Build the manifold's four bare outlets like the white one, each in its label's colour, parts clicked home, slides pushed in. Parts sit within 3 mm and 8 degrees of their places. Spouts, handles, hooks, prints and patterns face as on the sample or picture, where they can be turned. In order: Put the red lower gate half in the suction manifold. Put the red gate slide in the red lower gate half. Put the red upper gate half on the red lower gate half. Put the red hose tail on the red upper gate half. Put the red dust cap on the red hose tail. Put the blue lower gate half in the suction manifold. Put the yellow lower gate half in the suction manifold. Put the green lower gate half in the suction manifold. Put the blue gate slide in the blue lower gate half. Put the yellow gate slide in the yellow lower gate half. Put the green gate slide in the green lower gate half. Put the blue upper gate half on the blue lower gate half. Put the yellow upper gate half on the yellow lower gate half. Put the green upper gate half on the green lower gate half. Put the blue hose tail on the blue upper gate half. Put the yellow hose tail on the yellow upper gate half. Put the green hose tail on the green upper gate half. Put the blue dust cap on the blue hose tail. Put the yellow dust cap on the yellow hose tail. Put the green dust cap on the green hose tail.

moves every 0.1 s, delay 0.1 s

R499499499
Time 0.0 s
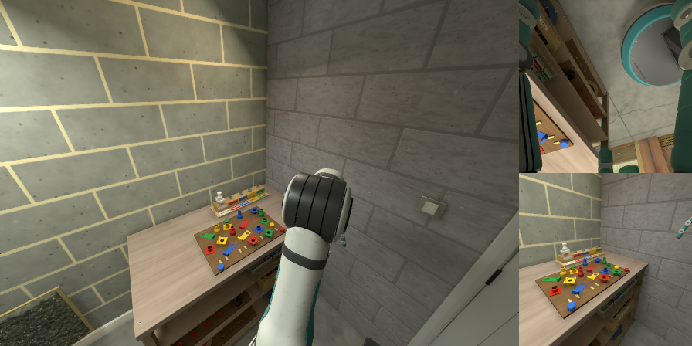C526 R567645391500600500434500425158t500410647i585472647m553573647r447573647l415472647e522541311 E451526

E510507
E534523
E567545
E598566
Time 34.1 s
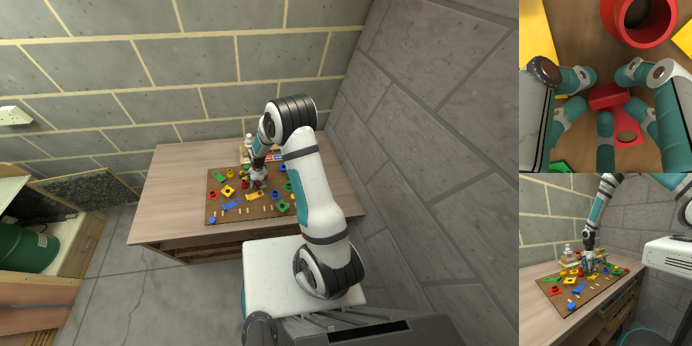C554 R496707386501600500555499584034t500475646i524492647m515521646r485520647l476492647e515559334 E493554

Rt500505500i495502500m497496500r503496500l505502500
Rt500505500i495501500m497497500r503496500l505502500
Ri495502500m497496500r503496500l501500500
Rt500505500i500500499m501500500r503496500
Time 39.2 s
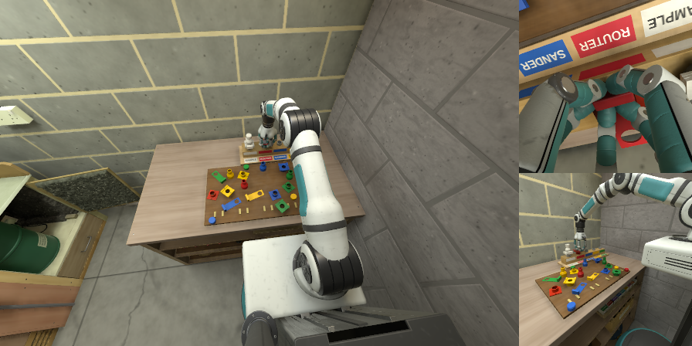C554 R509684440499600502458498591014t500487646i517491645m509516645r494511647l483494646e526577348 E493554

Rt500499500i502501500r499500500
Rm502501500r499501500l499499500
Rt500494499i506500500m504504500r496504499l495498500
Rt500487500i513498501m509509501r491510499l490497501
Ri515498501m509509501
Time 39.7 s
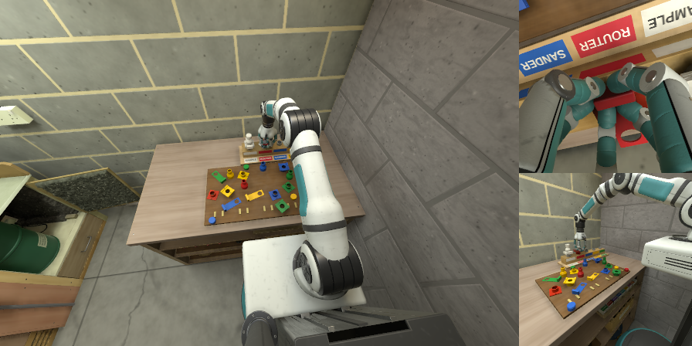C554 R509684440499600502458498591020t500483645i520492645m512519645r491513646l480493645e526577348 E493554

Ri509499502m505505501r494507501
Ri502500501m501501501l499500501
Ri498501501m499498501
Ri497501500
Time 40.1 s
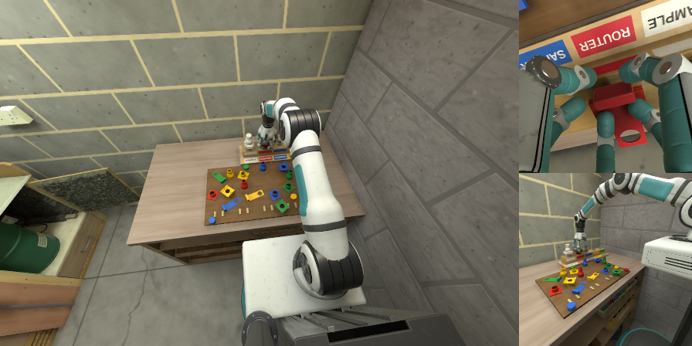C554 R509684440499600502458498591040t500473646i529491647m517524647r484522646l474492647e526577348 E493554

Ri497501500m498497500l501500500
Ri497501500
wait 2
R501490499i499500500
R500481497
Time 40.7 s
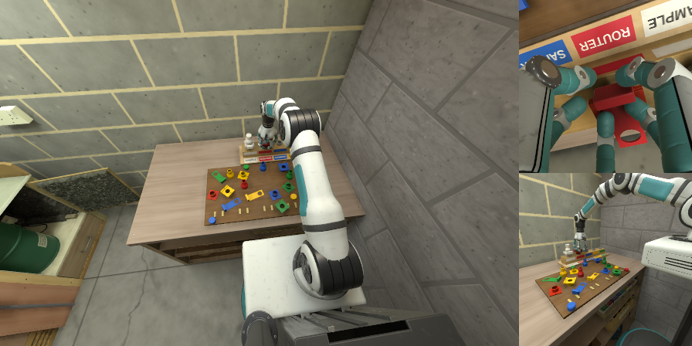C554 R509683440499600502458498591038t500473646i526492646m516522647r484522647l474492647e526576348 E493554

R492477490500494500500
R482478482500488500500
R474484475500484500500
R471493470500482500500
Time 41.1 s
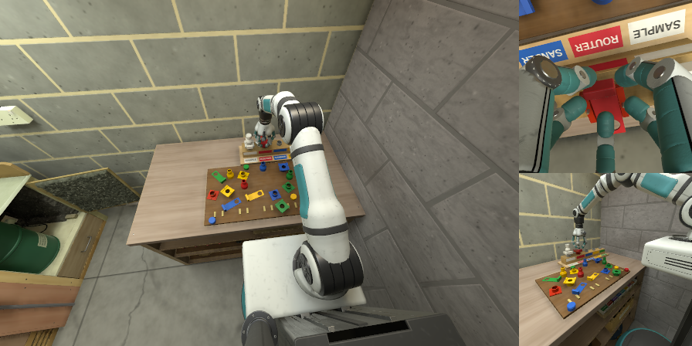C554 R501674433499600503444497583038t500473646i526492646m516522647r484522647l474492647e523567342 E493554

R470499468499482500500
R469501469499481500500
R469503469500481500500
R469504469500481500500
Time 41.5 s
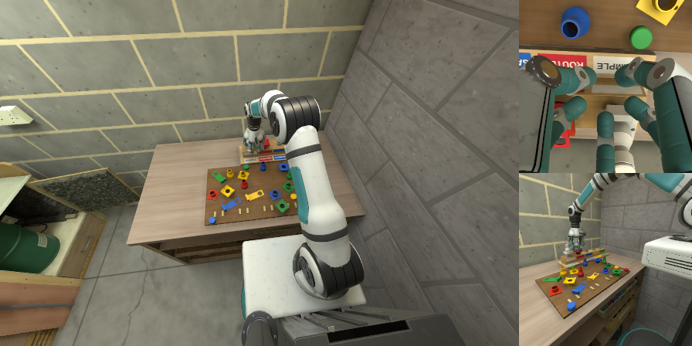C554 R487675420499600502423498563038t500473646i526492646m516522647r484522647l474492647e517560336 E493554

R469505469500481500500
R469506469500481500500
R469506469500482500500
R470507469499482500500
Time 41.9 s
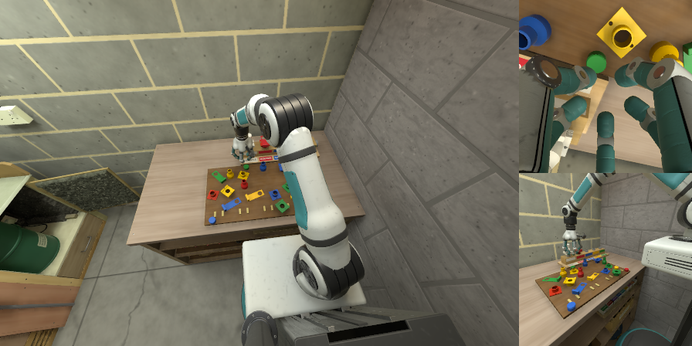C554 R473678407499600502408498539038t500473646i526492646m516522647r484522647l474492647e511557330 E493554

R470508469499481500500
R469508469500481500500
R469508469500481500500
R470509469500481500500
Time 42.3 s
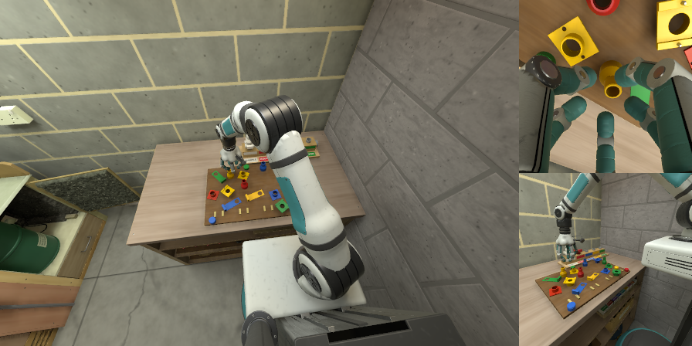C554 R459682393500600501401499510038t500473646i526492646m516522647r484522647l474492647e504556325 E493554

R470510469499482500500
R469511469499482500500
R469512470500481500500
R470513470500481500500
